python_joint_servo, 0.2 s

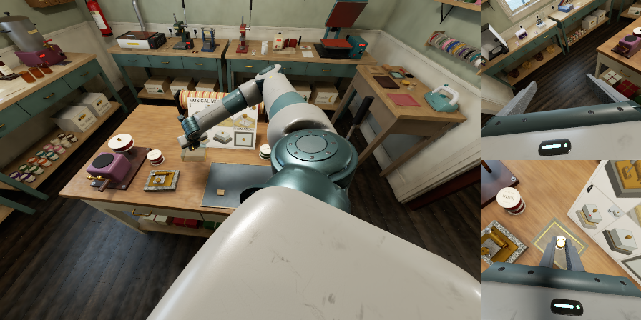R joints 74 63 -103 108 -139 62 89, 623 -451 129, 44 -21 -87, -44 -90 0, 23. L joints -24 71 77 142 -96 93 24, 412 506 557, 81 4 -58, -7 -99 -16, 128. Torso joints 930. Base. Head -59 51. Camera 93 -65 770, 32 -54 -78, -86 -51 0
right.servo_j([1.299, 1.099, -1.806, 1.881, -2.418, 1.086, 1.557])
right.gripper.move(0.023)
left.servo_j([-0.410, 1.236, 1.336, 2.483, -1.671, 1.626, 0.416])
left.gripper.move(0.128)
torso.move(0.930)
base.move(0.000, 0.000, 0.000)
head.move(-1.033, 0.892)

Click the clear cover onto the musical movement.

right.servo_j([1.314, 1.081, -1.813, 1.887, -2.413, 1.104, 1.572])
right.gripper.move(0.011)
left.servo_j([-0.411, 1.235, 1.336, 2.483, -1.671, 1.626, 0.415])
head.move(-1.031, 0.893)
